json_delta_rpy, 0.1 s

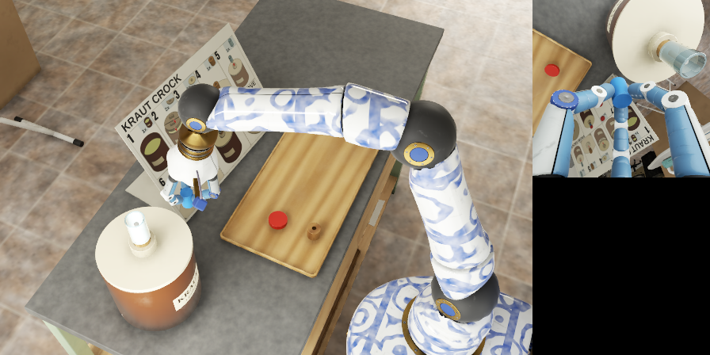R 580 48 1168, 23 3 -97, 97 11 23, 19, tips 0 -18 146, 15 9 146, -15 8 146. Base. Camera 154 560 2068, 27 -54 -80, -90 -43 -2

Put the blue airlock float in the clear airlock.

{"arm": {"position": {"x": 13.4, "y": 16.3, "z": 9.0}, "rotation": {"roll": 0.3, "pitch": 0.4, "yaw": 1.7}, "grip": 0.03}}
